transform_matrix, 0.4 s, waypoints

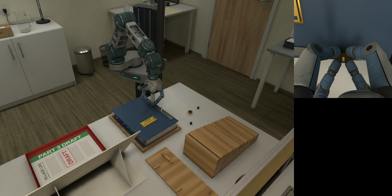R 383 353 840, 0 0 -100, -89 -46 0, 21, tips 0 -20 158, 22 0 158, 0 20 158, -19 0 157. Base. Camera 1258 832 1597, -69 -41 -59, -51 86 -1
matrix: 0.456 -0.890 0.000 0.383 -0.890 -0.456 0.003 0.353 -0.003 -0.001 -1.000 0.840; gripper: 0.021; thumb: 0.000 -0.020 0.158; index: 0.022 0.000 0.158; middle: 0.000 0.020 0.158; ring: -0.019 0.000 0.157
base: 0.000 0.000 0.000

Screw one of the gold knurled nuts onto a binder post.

matrix: -0.431 -0.903 -0.002 0.383 -0.903 0.431 0.003 0.352 -0.001 0.003 -1.000 0.841; gripper: 0.003; thumb: 0.000 -0.004 0.150; index: -0.002 0.000 0.146; middle: 0.000 -0.001 0.146; ring: 0.001 0.000 0.146
